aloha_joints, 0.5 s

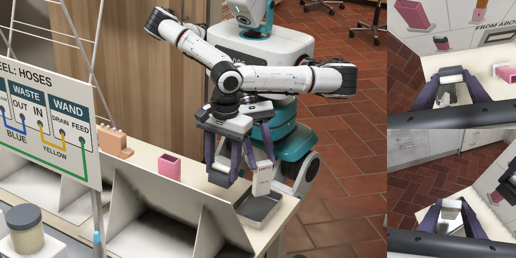R joints 119 -9 -103 96 -102 41 -119, 392 270 145, 35 61 -71, 87 -50 1, 46. L joints 119 34 -108 71 -67 97 -138, 540 245 183, 0 0 -100, 13 -99 0, 58. Torso joints 245. Camera 1398 887 927, -66 -56 -50, -66 76 1
[2.082, 0.597, -1.877, 1.243, -1.173, 1.700, -2.403, 0.45, 2.083, -0.152, -1.796, 1.678, -1.782, 0.708, -2.083, 0.36, 0.245]

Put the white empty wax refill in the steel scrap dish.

[2.082, 0.597, -1.877, 1.243, -1.173, 1.700, -2.403, 0.38, 2.057, -0.161, -1.824, 1.678, -1.829, 0.692, -2.052, 0.28, 0.245]
